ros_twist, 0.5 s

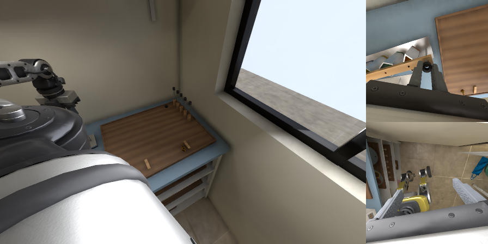R 249 -205 406, 0 0 -100, 0 -100 0, 110. L 87 678 168, 0 0 -100, 74 -67 0, 20. Base. Head 43 44. Camera 100 56 541, 53 49 -69, 68 -73 0

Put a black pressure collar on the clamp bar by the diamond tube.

right_twist: {linear: {x: 0.000, y: 0.000, z: 0.000}, angular: {x: 0.00, y: 0.00, z: 0.00}}
right_gripper: {position: 0.110}
left_twist: {linear: {x: 0.000, y: 0.000, z: -0.010}, angular: {x: 0.00, y: 0.00, z: 0.00}}
left_gripper: {position: 0.010}
cmd_vel: {linear: {x: 0.000, y: 0.000}, angular: {z: 0.000}}
head: {pan: 0.00, tilt: 0.00}
